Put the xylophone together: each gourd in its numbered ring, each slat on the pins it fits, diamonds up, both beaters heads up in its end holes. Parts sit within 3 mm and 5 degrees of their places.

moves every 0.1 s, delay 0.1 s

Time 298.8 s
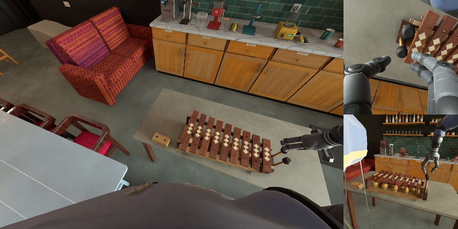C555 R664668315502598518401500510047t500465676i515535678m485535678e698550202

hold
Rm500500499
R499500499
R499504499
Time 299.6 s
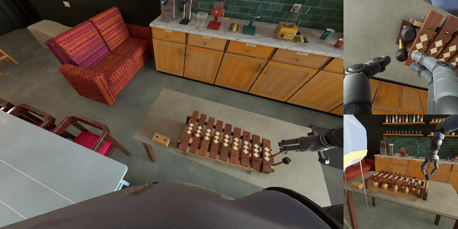C555 R664672314502598518401500510048t500464677i515535679m485535678e698550204

R499512499
hold
hold
R499498499
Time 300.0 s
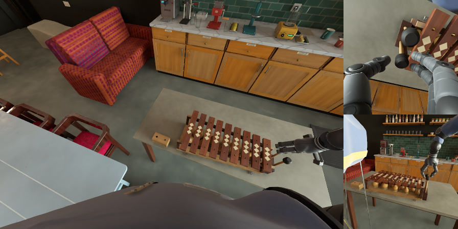C555 R663678314502598518401500510048t500464677i515535679m485535678e699550205

hold
hold
hold
Rt500505500i500494500m500496501
hold
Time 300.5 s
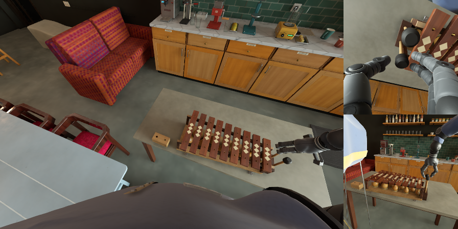C555 R664678314502598519401500510047t500465677i515534679m485534678e699550205

Rt500505500i500494499m500495500
Rt500505500i500494500m500494500
Rt500505500i500494500m500494500
Rt500505500i500495500m500495500
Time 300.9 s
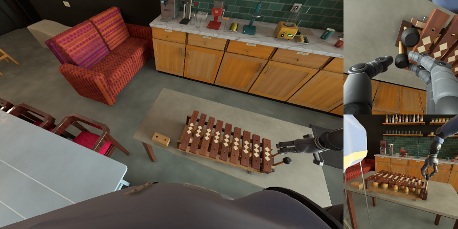C555 R664677314502598519401500510032t500472677i515526678m485527678e699550205

Rt500505500i500494500m500494500
Rt500505500i500494500m500494500
Rt500501500i500499500m500499500
Rt500504499i500498499m500498499
R498499499t500508497i500495498m500495498
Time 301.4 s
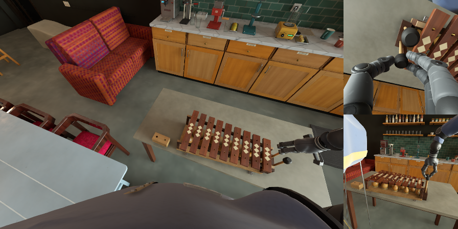C555 R664678314502598519401500510026t500475677i515522678m485524678e699550205

Rt500510496i500493497m500493497
R499498500
R500497501t500509497i500492498m500492498
R501497501
R501497501
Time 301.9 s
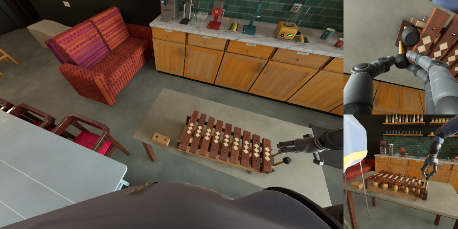C555 R664677315502598519401500510024t500476676i515522678m485523678e699550206

R501498501
R500499500
R499500500
hold
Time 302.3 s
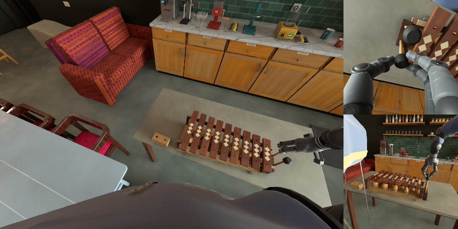C555 R664677315502598518401500510024t500476676i515522678m485523678e699550206

R499499499
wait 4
R499498499
hold
hold
R499498499t500496499i500499500m500499500
Rt500497499i500499500m500499500
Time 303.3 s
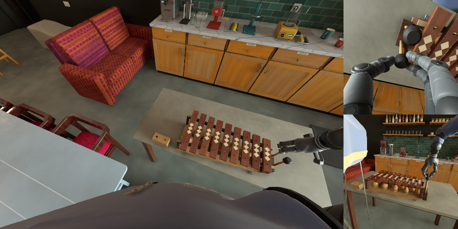C555 R664678315502598518401500510025t500475676i515522678m485523678e699550206

Rt500497499i500501500m500501500
R499498499t500496499m500500499
Rt500496499i500501500m500500499
Rt500493500i500499500m500499500
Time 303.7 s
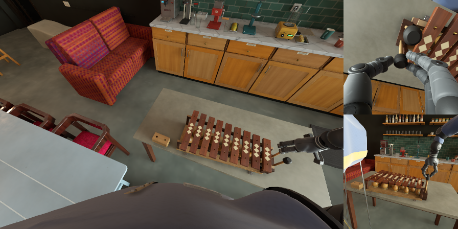C555 R665677315502598519401500510030t500470675i515522678m485523678e699550206

Rt500492501i500499500m500500501
hold
Rt500497501
hold
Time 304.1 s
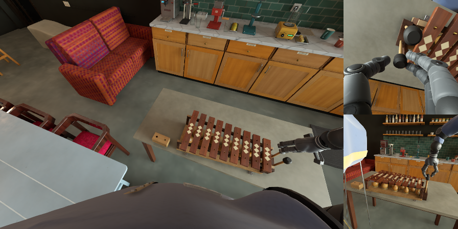C555 R665677315502598519401500510038t500462676i515521678m485523679e699550206

hold
R498498499
R496498499
hold
R497499500
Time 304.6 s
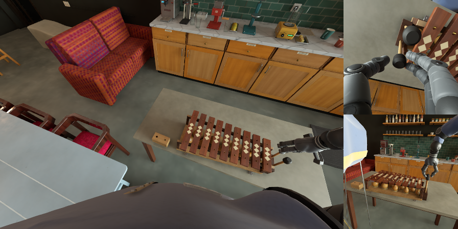C555 R664677315502598519401500510038t500462676i515521678m485523679e699550206

R497499500
R496499499
R497498499
hold
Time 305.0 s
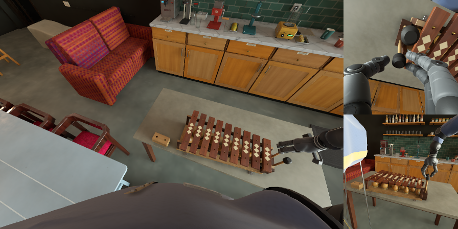C555 R663677315502598519401500510038t500462676i515521678m485523679e699550207

hold
hold
hold
R501498500
hold
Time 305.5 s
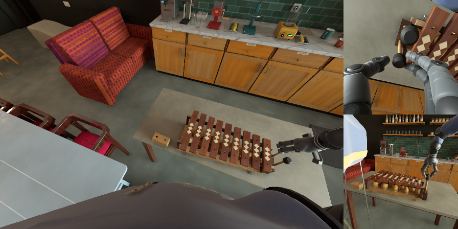C555 R663677315502598519401500510038t500462676i515521678m485523679e699550207

R501499500
R501499500
R501498500
R501498499
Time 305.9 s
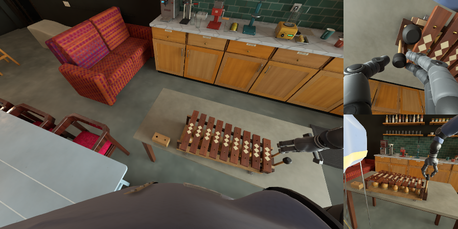C555 R664677316502598519401500510038t500462676i515521678m485523679e699550207

R501498499
hold
R500498500
hold
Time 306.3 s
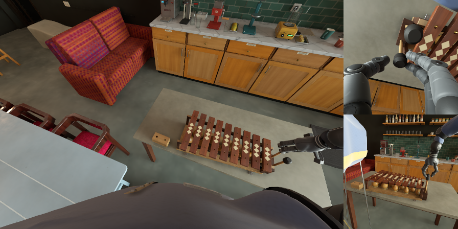C555 R665677316502598519401500510038t500462676i515521678m485523679e699550206

hold
Rt500504500i500511500m500510499
Rt500498500i500517500m500516499
hold
Rm500508500
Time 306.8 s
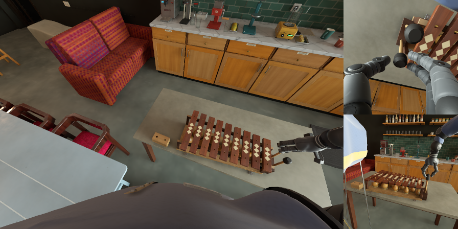C555 R665677316502598519401500510048t500463676i515533678m485533678e699550206

hold
hold
hold
hold
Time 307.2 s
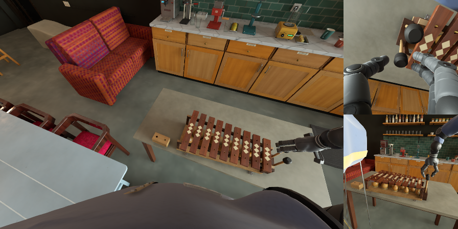C555 R665677316502598519401500510056t500460676i515538678m485538678e699550206

hold
hold
R499492499
R499484499
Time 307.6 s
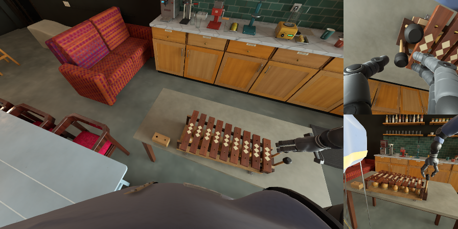C555 R665677316502598519401500510056t500460676i515538678m485538678e699550206

R498475498e498502488
R497472496
R495478489
R494487480
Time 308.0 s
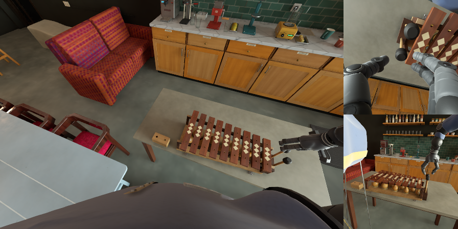C555 R665668315502598519401500510056t500460676i515538678m485538678e698550201

R491494471
R489498464
R489502467e490497469
R492507476
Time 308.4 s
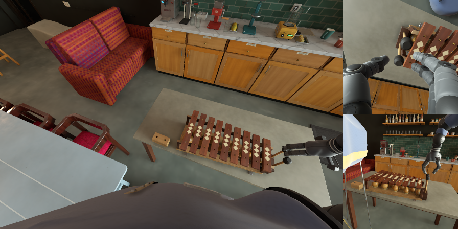C555 R661666303503598519401501510056t500460676i515538678m485538678e694548189

R495517488
R498525495
R499523500
R500516500
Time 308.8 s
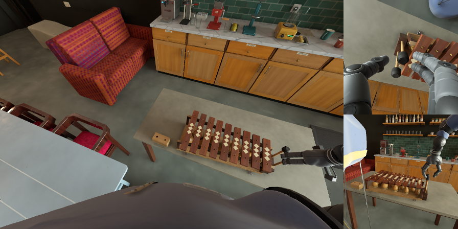C555 R660673299502598519401500510056t500460676i515538678m485538678e694548189

R498508499
Re499504497
hold
R499498499
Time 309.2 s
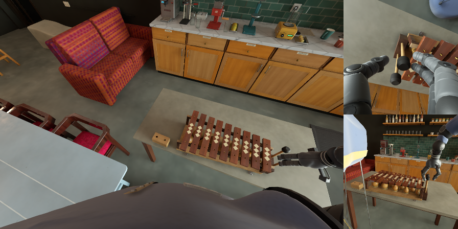C555 R660678298502598519401500510056t500460676i515538678m485538678e694549190

R500498500
R502499503
R505499505
R504499504
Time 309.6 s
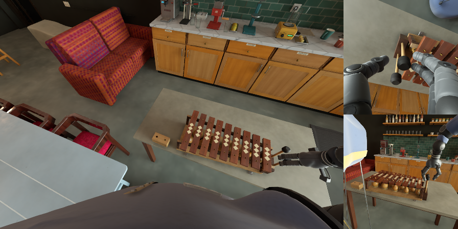C555 R660678299502598519401500510056t500460676i515538678m485538678e694549190

R503498502
R501498501
R500498501
R500498502
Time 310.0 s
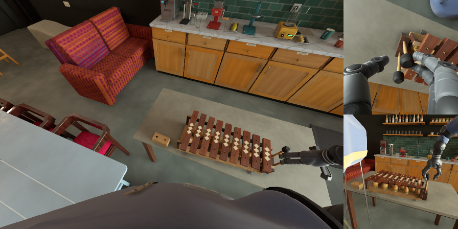C555 R662678300502598519401500510056t500460676i515538678m485538678e695549191

R500499502
R501499502
hold
R501498501
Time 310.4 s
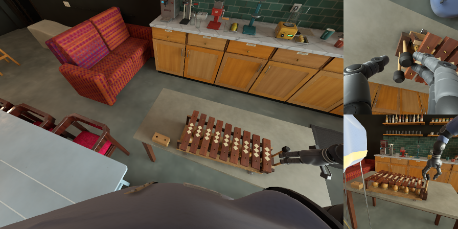C555 R663678301502598519401500510056t500460676i515538678m485538678e695549192

R500498501
R500498501
hold
hold
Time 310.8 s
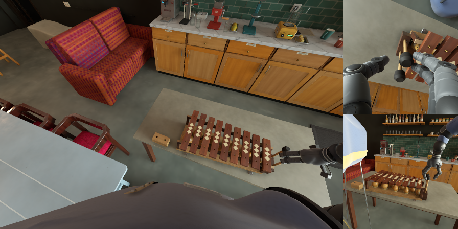C555 R663677302502598519401500510056t500460676i515538678m485538678e695549192

hold
Rt500492500i500509500m500509500
Rt500491500m500510500
Rm500508500
hold
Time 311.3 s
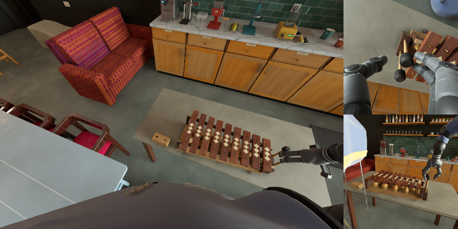C555 R663677302502598519401500510067t500454676i515544678m485544678e695549192

hold
hold
hold
hold
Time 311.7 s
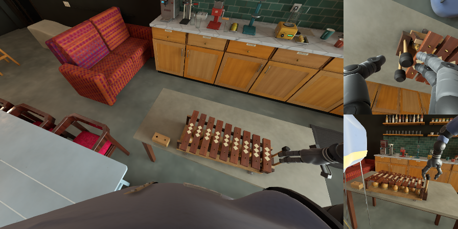C555 R663677302502598519401500510073t500451676i515547678m485547678e695549192

R499492499
R499483499
R498470499
R497462500e495501486
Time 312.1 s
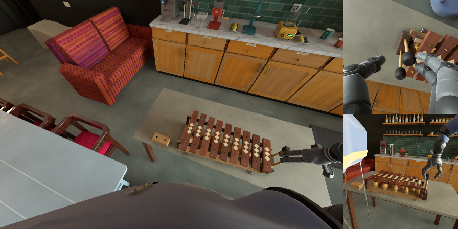C555 R664673302502598519401500510073t500451676i515547678m485547678e694548189

R493460505
R488462511
R480466520
R474469528
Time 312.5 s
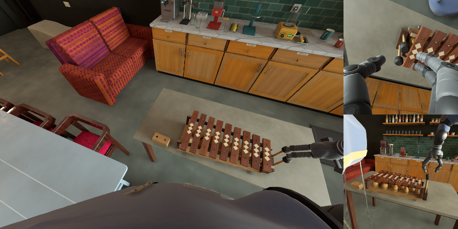C555 R662659304502598519401500510073t500451676i515547678m485547678e694548189

R472473531
R475476528
R480481520e507498528
R486487512e504497518
